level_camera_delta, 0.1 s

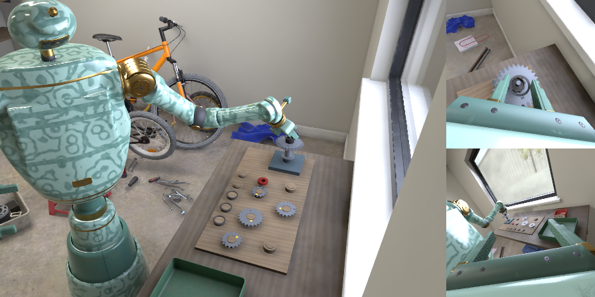R -483 568 604, 93 7 36, 34 19 -92, 110. L 270 753 1225, 53 74 41, 59 4 -81, 43. Base. Camera 919, 0 56 83, 100 0 0

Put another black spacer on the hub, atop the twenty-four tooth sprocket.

R500500500 L500501502501500501488 B500500500
